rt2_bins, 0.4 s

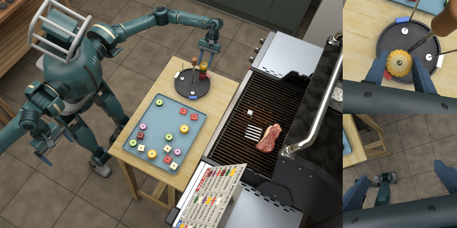R 303 -361 285, 29 -1 -96, 0 -100 1, 110. L 507 437 140, 10 -57 -82, -99 -17 0, 41. Base. Camera 943 -515 1453, -27 40 -87, 83 56 0

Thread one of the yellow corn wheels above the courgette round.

0 128 128 128 128 128 128 0 128 129 121 128 128 128 174 128 128 128
